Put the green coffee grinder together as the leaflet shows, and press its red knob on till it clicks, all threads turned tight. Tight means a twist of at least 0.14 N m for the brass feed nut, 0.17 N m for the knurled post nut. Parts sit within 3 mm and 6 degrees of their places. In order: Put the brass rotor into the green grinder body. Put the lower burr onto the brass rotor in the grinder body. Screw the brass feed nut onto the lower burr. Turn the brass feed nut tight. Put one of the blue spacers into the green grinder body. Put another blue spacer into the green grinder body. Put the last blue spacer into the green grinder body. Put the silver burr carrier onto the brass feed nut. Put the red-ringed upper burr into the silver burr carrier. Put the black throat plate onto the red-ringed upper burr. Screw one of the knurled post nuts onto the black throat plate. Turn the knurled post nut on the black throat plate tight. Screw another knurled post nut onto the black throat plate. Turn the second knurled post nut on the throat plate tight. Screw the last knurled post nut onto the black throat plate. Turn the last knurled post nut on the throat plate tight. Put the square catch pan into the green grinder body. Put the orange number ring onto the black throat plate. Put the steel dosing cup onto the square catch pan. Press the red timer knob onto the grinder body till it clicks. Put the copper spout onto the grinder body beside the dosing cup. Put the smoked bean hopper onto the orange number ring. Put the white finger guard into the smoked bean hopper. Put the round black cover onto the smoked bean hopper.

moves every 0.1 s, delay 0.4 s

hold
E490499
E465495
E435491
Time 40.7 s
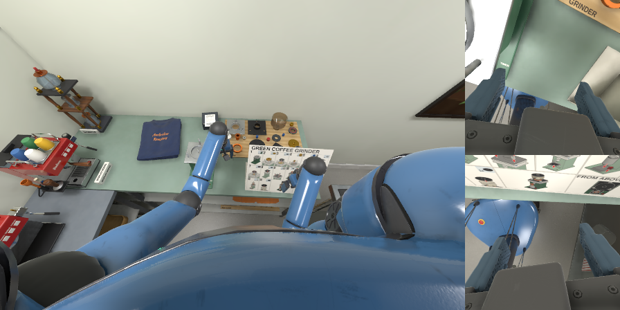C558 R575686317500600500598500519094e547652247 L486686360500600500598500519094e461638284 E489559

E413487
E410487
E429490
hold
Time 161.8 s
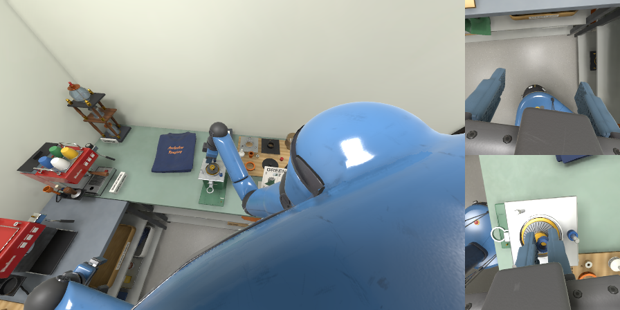C555 R466671361470595499494500600017e521650301 L371682242468594512537501593094e459654207 E462555

R497509497500496501500
R500506499500498501500
R500503499500499500500
R500501500500499500500
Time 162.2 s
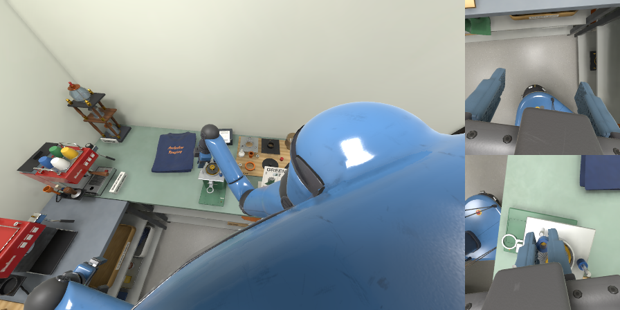C555 R457673355468594491472500596017e519649301 L371682242468594512537501593094e459654207 E462555

hold
R500500500
hold
hold
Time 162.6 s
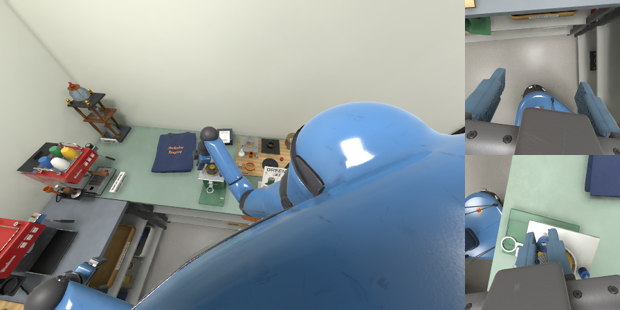C555 R457676354467594490469500595017e519650300 L371682242468594512537501593094e459654207 E462555

hold
R501500500
R501502500502500500500
R501503500503500501500
R501503500503500501500
R501504500502500501500
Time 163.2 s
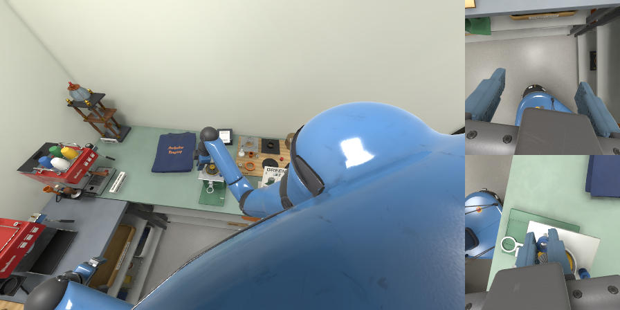C555 R457676354467594489468500595017e519650300 L371682242468594512537501593094e459654207 E462555

R501505499
R501505499
R500505500
R501506500
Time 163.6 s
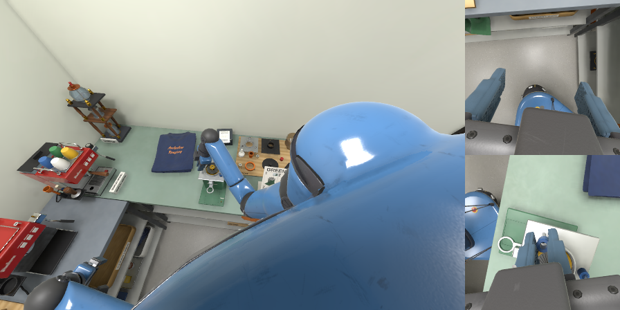C555 R457677355466594493468496595017e521650298 L371682242468594512537501593094e459654207 E462555

R501505499
R501504499
R501505499
R501505499
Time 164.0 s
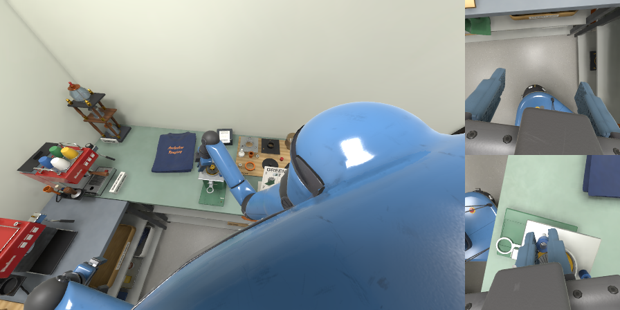C555 R457679354466594493468495595017e521651297 L371682242468594512537501593094e459654207 E462555

R501505499
hold
hold
hold
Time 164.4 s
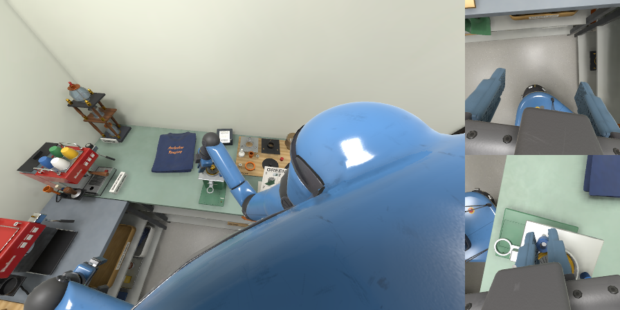C555 R457681354466594494468495595017e522651296 L371682242468594512537501593094e459654207 E462555

R501504500498500498500
R501508500495500498500
R501513500496500499500
R501517501
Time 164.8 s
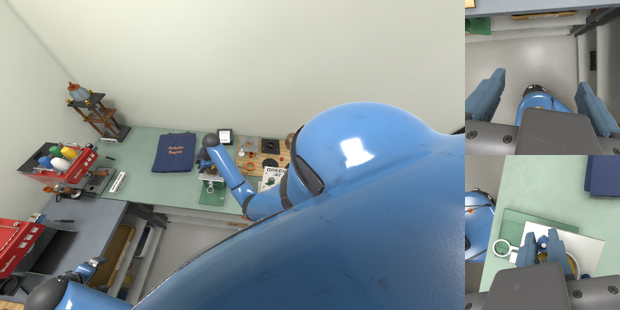C555 R457682354466594493468495595017e522651296 L371682242468594512537501593094e459654207 E462555

R501514500
R501509500500500499510
hold
hold
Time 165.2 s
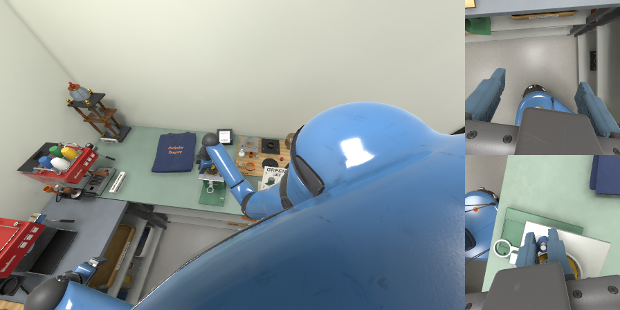C555 R457687354467594489468500595017e522651297 L371682242468594512537501593094e459654207 E462555

R500500500
R500499500
R500491500
R500482501500501500500
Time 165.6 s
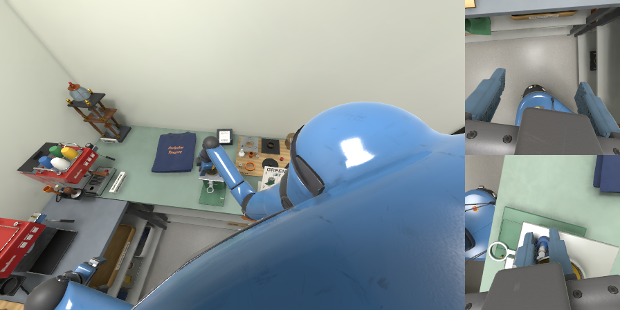C555 R457691354468594489468501595027e522651297 L371682242468594512537501593094e459654207 E462555

R503478501498505499500
R508477502495510497500
R514479507495514496500
R520483512497517496500
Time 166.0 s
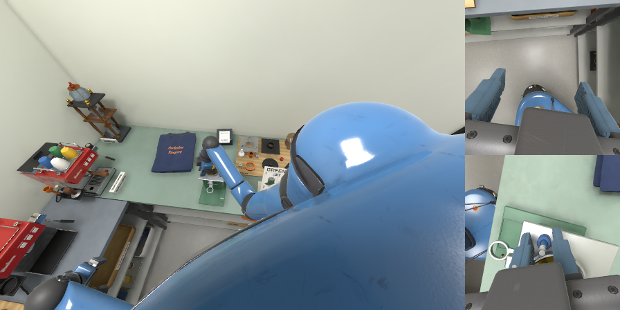C555 R457688354468594489468501595027e521651298 L371682242468594512537501593094e459654207 E462555

R525488517498517497500
R527492522498517497500
R527495527499518497500
R527498530500518497540
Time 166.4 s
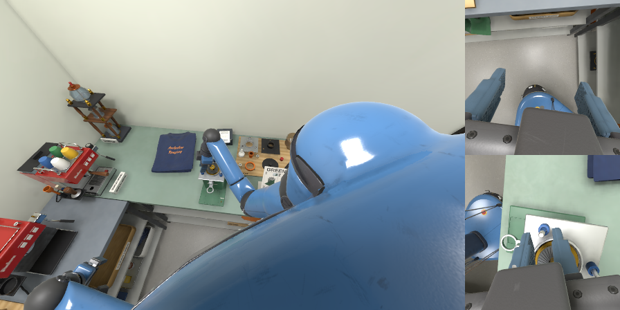C555 R462679357470595489485507599027e521650301 L371682242468594512537501593094e459654207 E462555

R527498531499517497540
R527497533498517497540
R527497533498517496540
R528498534498517496540
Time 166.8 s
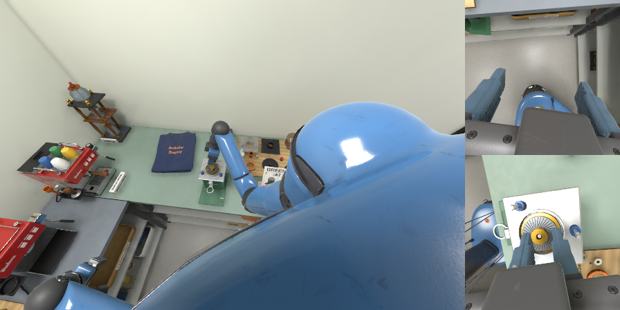C555 R474675367472596495513509599027e523649305 L371682242468594512537501593094e459654207 E462555

R528498534498518496531
R527498533499517496500
R527498533499517496500
R527499533499517496500
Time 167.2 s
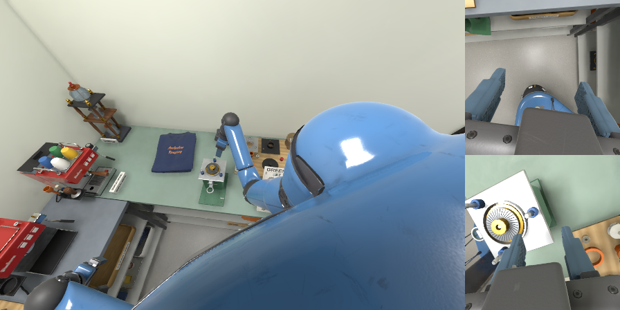C555 R486674382476597499539511592064e524646314 L371682242468594512537501593094e459654207 E462555

R527501533499518496500
R526502533500518496500
R525502533501517497500
R526503533501517497500
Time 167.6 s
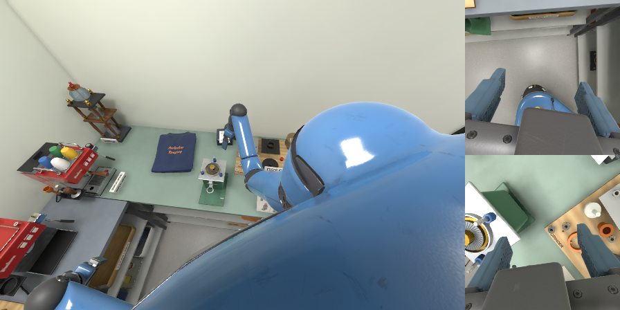C555 R498674397482598502563510577088e525641324 L371682242468594512537501593094e459654207 E462555

R525505532501518497500
R525506531502518498500
R524507530502517498500
R523508529502517498500
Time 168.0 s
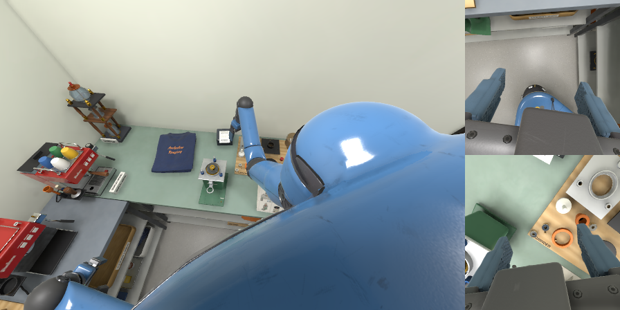C555 R510675412488599505581507558088e528634334 L371682242468594512537501593094e459654207 E462555

R522510529503518499500
R522512528503518499500
R519516524503517499500
R516520520503516499500
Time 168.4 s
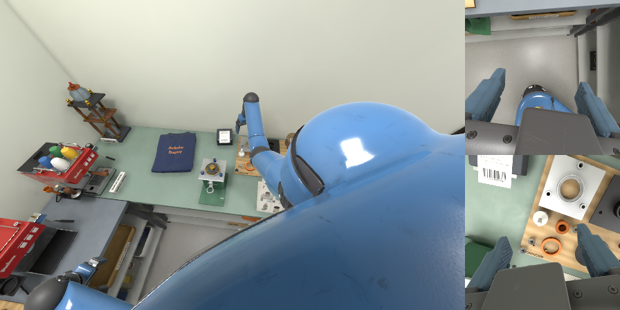C555 R520678426494599509594503533088e531626343 L371682242468594512537501593094e459654207 E462555

R510519513503512499500
R504515506502507500500
R501509502501503500500
R500502500
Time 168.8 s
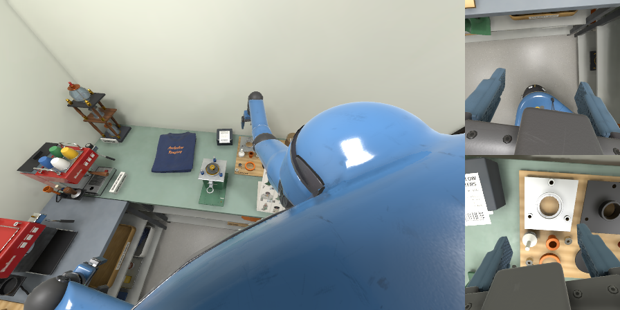C555 R530685438498599514600501507088e533616351 L371682242468594512537501593094e459654207 E462555

hold
hold
hold
R500504500e500506499 L500504500e500504500
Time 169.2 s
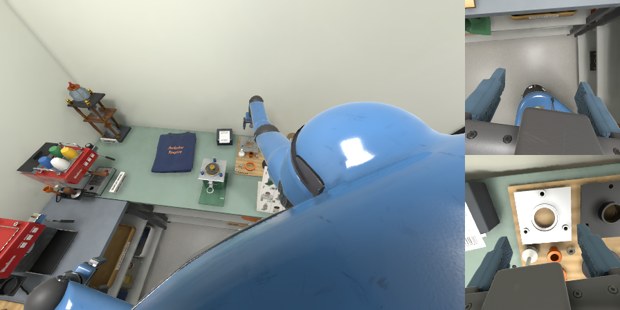C555 R532690441500599516600500497088e534613353 L371682242468594512537501593094e459654207 E462555

R500511500e500513499 L500511500e500511500
R500517500e500519499 L500517500e500518500
R500522500e500520500 L500522500e501521500
R500527500e500518502 L500527500e502521499
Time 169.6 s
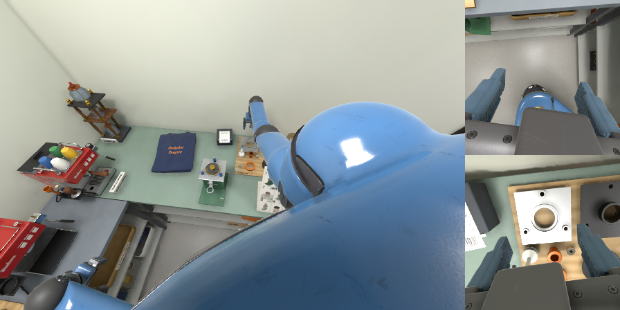C555 R532690441500599516600500497088e533614353 L371682242468594512537501593094e459654207 E462555

R500524500e500519501 L500524500e501520499
R500521501e500520500 L500521500e501520500
R500521500e500520500 L500521500e500521500
R500519500e500522499 L500520499e500521500
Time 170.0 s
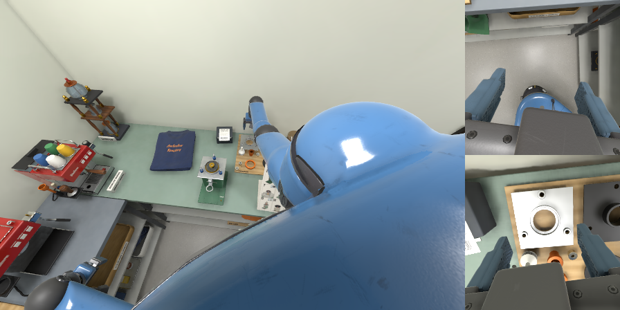C555 R532691440500599516600500497088e533614354 L371683242468594512537501593094e460655207 E462555

R500519500e500522499 L500519499e500521500
R500521500e500522499 L500520500e500521500
R500519500e500523499 L500520500e500521500
R500514500e500525497 L500515500e498521501
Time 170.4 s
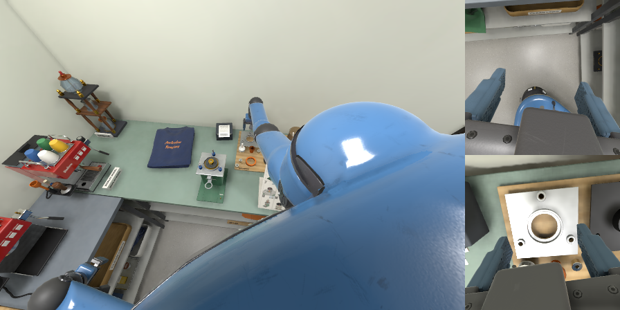C555 R532692440500599516600500497088e533614354 L371684242468594512537501593094e460655207 E462555

R500508500e500517498 L500507500e498513501
Re500504499
hold
hold
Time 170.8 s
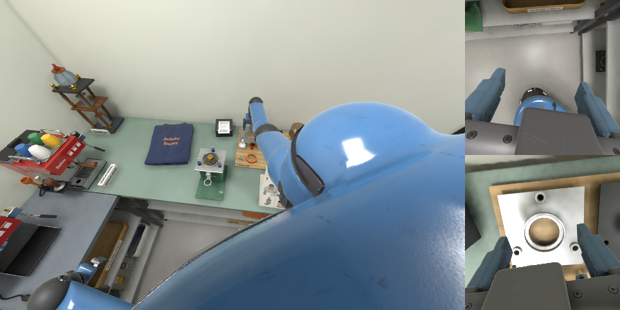C555 R532691440500599516600500497088e533615353 L371683242468594512537501593094e459655207 E462555

hold
R500501500
R500507499
R500513497501500500500
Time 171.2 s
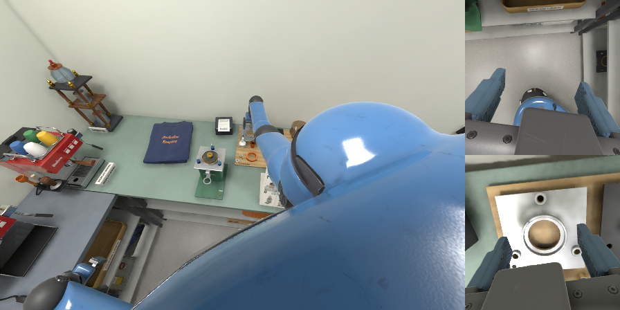C555 R532690440500599516600500497088e533614353 L371682242468594512537501593094e459654207 E462555

R499516496
R499517497
R500512498
R500507498
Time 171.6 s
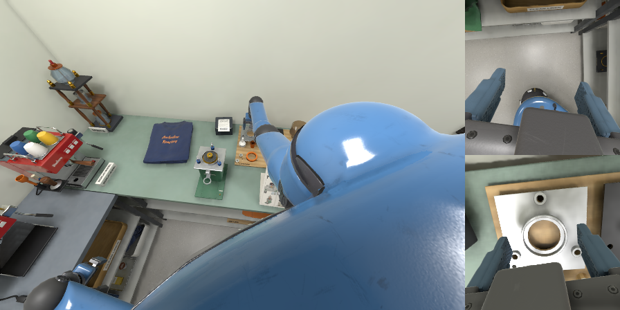C555 R532692440500599516600500497088e533614353 L371682242468594512537501593094e459654207 E462555

R500503499501500500500
R500501500
hold
R500499500500500500471
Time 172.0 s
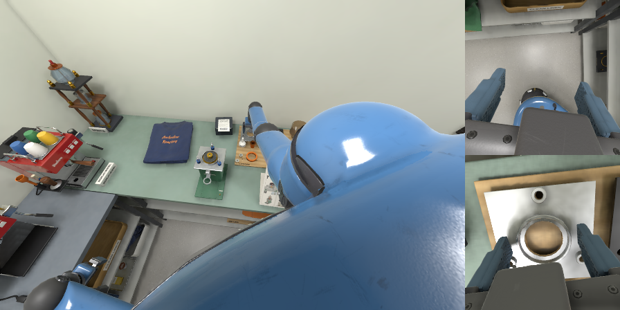C555 R531698439500599517600500497088e533612354 L371682242468594512537501593094e459654207 E462555

hold
hold
hold
hold
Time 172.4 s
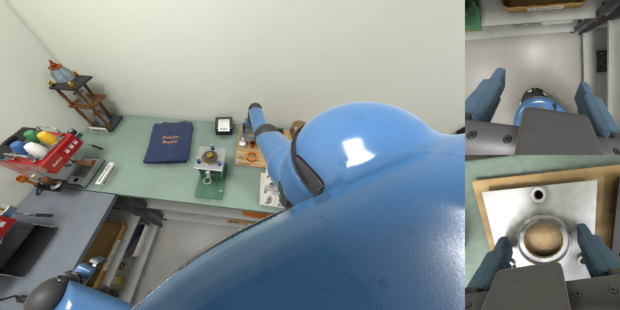C555 R531699439500598518600500497088e533613353 L371682242468594512537501593094e459654207 E462555

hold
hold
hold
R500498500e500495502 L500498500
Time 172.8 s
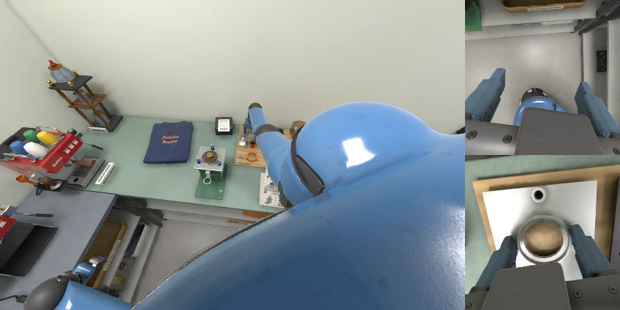C555 R531699439500598518600500497073e533613353 L371682242468594512537501593094e459654207 E462555

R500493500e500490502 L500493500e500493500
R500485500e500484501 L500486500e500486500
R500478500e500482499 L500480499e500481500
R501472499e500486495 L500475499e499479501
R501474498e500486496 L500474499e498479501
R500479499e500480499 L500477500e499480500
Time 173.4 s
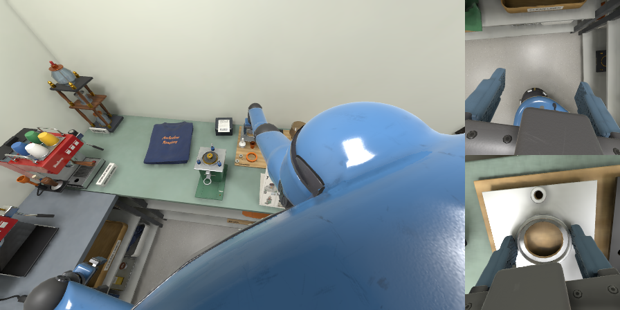C555 R531699439500598518600500497074e533613353 L371682242468594512537501593094e459654207 E462555

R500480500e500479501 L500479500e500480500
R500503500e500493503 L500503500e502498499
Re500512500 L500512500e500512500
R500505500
